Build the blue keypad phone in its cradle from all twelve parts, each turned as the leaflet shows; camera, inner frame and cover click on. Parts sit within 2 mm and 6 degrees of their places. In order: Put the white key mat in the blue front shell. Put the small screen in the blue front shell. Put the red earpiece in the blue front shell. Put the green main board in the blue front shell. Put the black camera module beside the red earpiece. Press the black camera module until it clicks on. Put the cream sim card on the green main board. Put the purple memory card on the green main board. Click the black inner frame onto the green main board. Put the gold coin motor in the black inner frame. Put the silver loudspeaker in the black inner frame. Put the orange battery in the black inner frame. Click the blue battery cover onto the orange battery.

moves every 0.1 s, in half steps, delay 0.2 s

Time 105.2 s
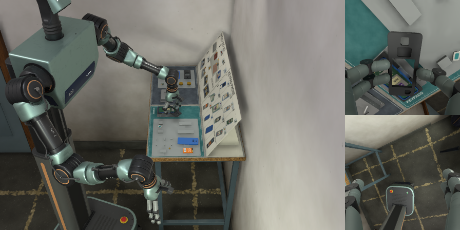C541 R491787462527596512469521407126t500425646i512574647m488574647e406761481 L500849667499600500446500416038t500529629i512474631m488474630e431752671

L481506529500438500500
L485506523500452500500
L490506517502464499500
L490506513502474499500
L492506507500480500500
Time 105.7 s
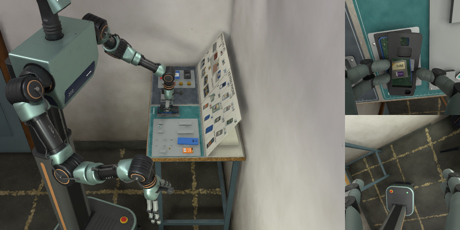C541 R491787462527596512469521407126t500425646i512574647m488574647e406761481 L497851674499600500490500401038t500529629i512474631m488474630e430750674

L493506505500486500500
L495508504500490500500
hold
hold
hold
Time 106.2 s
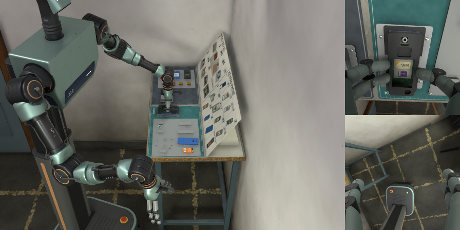C541 R491787462527596512469521407126t500425646i512574647m488574647e406761481 L496853675499600500500500400038t500529629i512474631m488474630e430751673

hold
hold
hold
L497496499
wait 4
L498500501501500497500
L498502501
L497504499
L499504498
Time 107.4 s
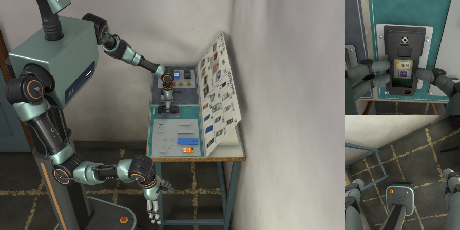C541 R491787462527596512469521407126t500425646i512574647m488574647e406761481 L496853675500600501499501400038t500529629i512474631m488474630e429751673

hold
L497500499
hold
hold
L498498501
hold
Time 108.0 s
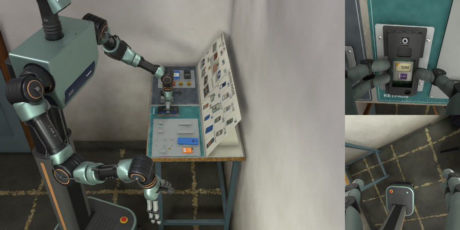C541 R491787462527596512469521407126t500425646i512574647m488574647e406761481 L496855675500600501499501400038t500529629i512474631m488474630e429751672

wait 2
L497500499
L497502499
L497506499
L497508499
L497510499
L497514499
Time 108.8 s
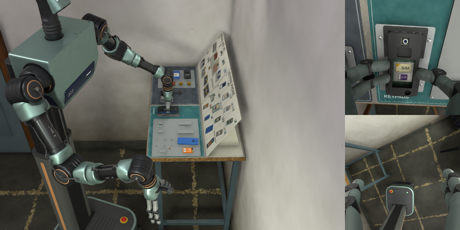C541 R490787462527596512469521407126t500425646i512574647m488574647e406761481 L496855675500600501499501400038t500529629i512474630m488474630e430752672

L497516499500500500500
L497518499
L501500502
L500498500
hold
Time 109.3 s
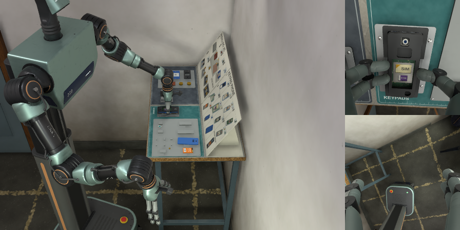C541 R490788462527596513469521407126t500425646i512574647m488574647e406761481 L496855675500600501499501400038t500529629i512474630m488474630e430752671

hold
hold
hold
L497500499i500502500m500502500
L497496499t500499500i500501500m500501500
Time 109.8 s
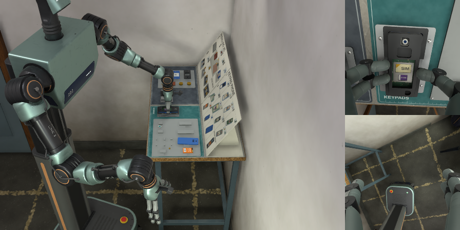C541 R491787462527596512469521407126t500425646i512574647m488574647e406761481 L496855675500600501499501400038t500529629i512474630m488474630e430752672

L497492499t500501500i500499500m500499500
L496488500t500502500i500498500m500498500
L496490500t500504500i500497500m500497500
L497494499t500502500i500497500m500497500
Li500497500m500497500
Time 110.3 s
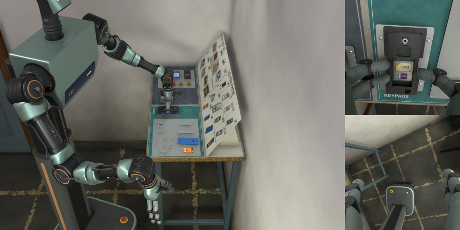C541 R491787462527596512469521407126t500425646i512574647m488574647e406761481 L496854675500600501499501400041t500531629i512472630m488472630e429751673

hold
L497496499t500498500i500504500m500504500
L499488496500502500500t500489500i500512500m500511500
L498480490500508500500t500486500m500512500
L498478473500518500500i500512500m500511500
L496482452500532500500t500493500i500505500m500505500
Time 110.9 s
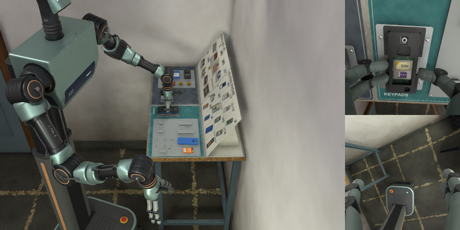C541 R491787462527596512469521407126t500425646i512574647m488574647e406761481 L496852674500600501497501400028t500524629i512479630m488478630e429750674

L498486425500550500500t500495500i500505500m500504500
L499488406500564500500t500505500i500501500m500501500
L500490392500572500500t500504500i500503500m500503500
L501492383500578500500t500501500i500500501m500499500
L500496382501580502500t500497499i500501500m500501500
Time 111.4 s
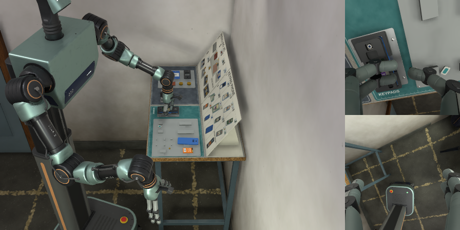C541 R491787462527596512469521407126t500425646i512574647m488574647e406761481 L496849654501600501452501412018t500520629i512485630m488484630e425755668

L501500383499580503500t500495500m500501500
L501502383498580501500t500498499i500501499m500501500
L499504384500580500500t500499500i500502500m500501500
L499508384500578500500i500501500
L500510392500574500500t500499500i500501500m500501500
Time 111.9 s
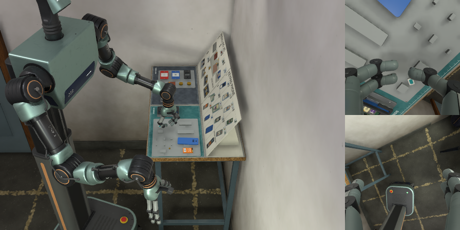C541 R491787462527596512469521407126t500425646i512574647m488574647e406761481 L497849624500600500406500467014t500517629i512486630m488485630e424768646

L501512409500562500500t500498500i500499500
L499512432500548500500i500501500m500501500
L498514451498536501500i500499500
L499514466498526501500
L499516477500518500500
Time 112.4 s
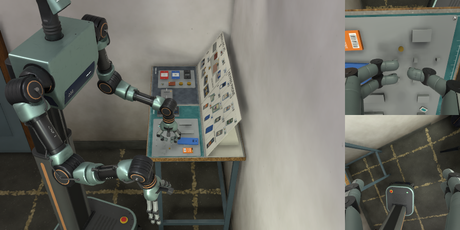C541 R491788462527596512469521407126t500425646i512574647m488574647e406761481 L497853602500600500402500518011t500515629i512487630m488487630e425772626

L499514486499510498500
L498508494
hold
L498498501500500500500
hold
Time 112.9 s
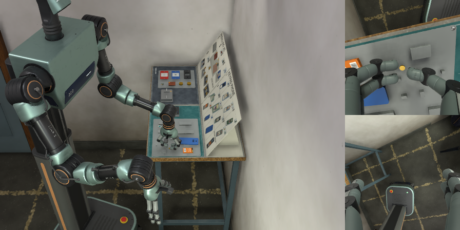C541 R491787462527596512469521407126t500425646i512574647m488574647e406761481 L497856598500600500404500526011t500515629i512486630m488487630e425772623

hold
L498500501
L498504501
L498508501
L498508501
L498508501
L500508500
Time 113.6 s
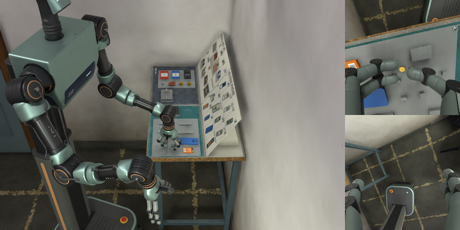C541 R491788462527596512469521407126t500425646i512574647m488574647e406761481 L497857598500600500404500526011t500515629i512486630m488487630e426772622

L500510500
L498508501
L498504501
hold
hold
